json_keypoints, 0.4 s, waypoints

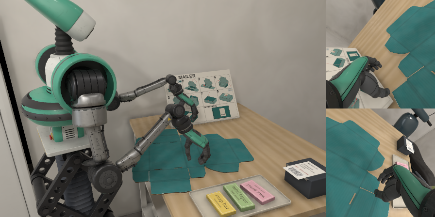R 383 -289 72, -14 9 -99, 83 -54 -16, 26, tips 15 26 124, 21 67 125, 4 68 125, -13 68 122, -28 70 109. L 592 71 75, -16 8 -98, -82 54 18, 70, tips 15 -4 124, 21 -89 126, 4 -89 125, -13 -90 121, -27 -91 108. Base. Camera -168 -1025 624, 47 81 -35, 86 -51 -5
{"right": {"points": [400.3, -299.8, 190.8, 364.4, -277.1, 76.2, 402.5, -301.7, 68.7], "thumb": [15.3, 26.3, 124.4], "index": [21.0, 67.0, 125.1], "middle": [4.4, 67.5, 125.2], "ring": [-12.5, 68.2, 121.7], "little": [-28.0, 69.8, 109.1]}, "left": {"points": [611.7, 61.7, 193.4, 555.5, 95.2, 83.2, 629.5, 46.6, 67.4], "thumb": [14.9, -4.5, 124.2], "index": [21.5, -89.3, 125.7], "middle": [4.2, -89.3, 125.2], "ring": [-12.9, -89.8, 121.2], "little": [-27.1, -91.3, 108.4]}, "base": [0.0, 0.0, 0.000]}

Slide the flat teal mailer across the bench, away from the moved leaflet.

{"right": {"points": [400.2, -299.8, 190.8, 364.3, -277.1, 76.2, 402.7, -301.7, 68.7], "thumb": [15.3, 25.5, 124.4], "index": [21.0, 67.4, 125.7], "middle": [4.4, 67.1, 125.3], "little": [-27.9, 69.6, 109.1]}, "left": {"points": [611.9, 61.7, 193.5, 555.9, 95.4, 83.4, 629.9, 47.7, 67.5], "index": [21.4, -89.5, 125.7], "middle": [4.2, -89.5, 125.2], "ring": [-12.9, -89.9, 121.2], "little": [-27.1, -91.5, 108.3]}, "base": [-41.6, -25.7, 0.048]}
